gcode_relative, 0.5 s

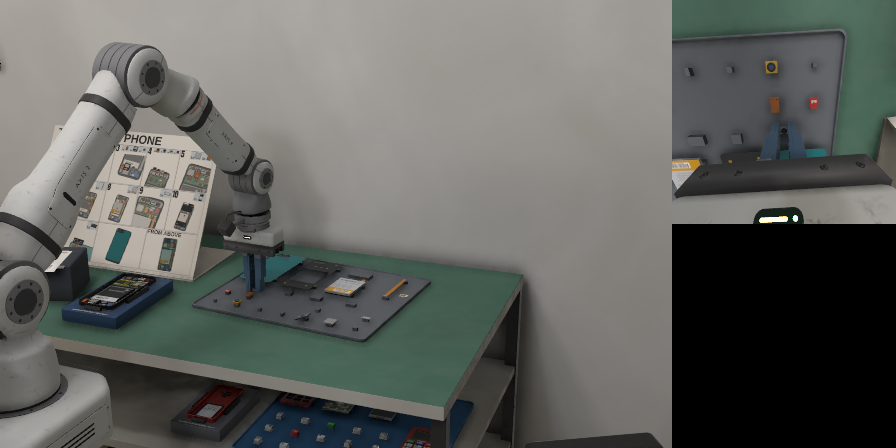R 628 -109 818, 0 0 -100, 2 100 0, 10. Base. Camera -952 -996 1539, 87 39 -31, 41 -91 -1

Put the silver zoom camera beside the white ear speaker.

G91 G1 X-4.7 Y11.6 Z41.9 A-0.3 B0.0 C0.3 S9.0
